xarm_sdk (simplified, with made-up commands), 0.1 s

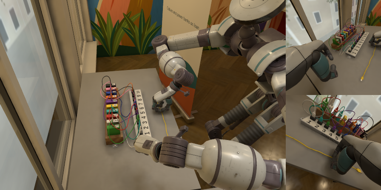R 558 2 4, 0 0 -100, 100 -8 0, 0, tips 24 48 133, 28 65 136, 9 53 89. L 694 382 136, -19 -33 -93, -81 58 -4, 9, tips 24 -37 133, 26 -80 136, 9 -54 93. Base. Camera 811 942 880, -12 -78 -61, -99 15 0
right.set_servo_cartesian([558.2, 2.3, 4.2, 179.7, -0.1, 85.2])
right.set_gripper_position(0)
right.move_thumb(24.4, 48.5, 133.5)
right.move_index(27.7, 64.9, 135.6)
right.move_middle(8.9, 53.2, 88.9)
left.set_servo_cartesian([694.1, 382.3, 135.9, -177.4, -22.1, -126.4])
left.set_gripper_position(65)
left.move_thumb(24.4, -37.2, 132.8)
left.move_index(26.1, -79.6, 135.5)
left.move_middle(8.9, -53.8, 92.7)
base.move(0.0, 0.0, 0.0)

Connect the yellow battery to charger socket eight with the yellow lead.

right.set_servo_cartesian([561.0, 16.8, 36.5, 179.8, 0.1, 87.2])
right.set_gripper_position(1)
right.move_thumb(25.4, 58.4, 128.1)
right.move_index(29.8, 55.6, 130.3)
right.move_middle(8.9, 53.3, 84.9)
left.set_servo_cartesian([694.0, 382.4, 136.1, -177.3, -22.0, -126.4])
left.move_thumb(24.4, -37.3, 132.8)
left.move_index(25.9, -80.0, 135.8)
left.move_middle(8.9, -53.9, 92.8)
base.move(0.0, -0.1, 0.0)
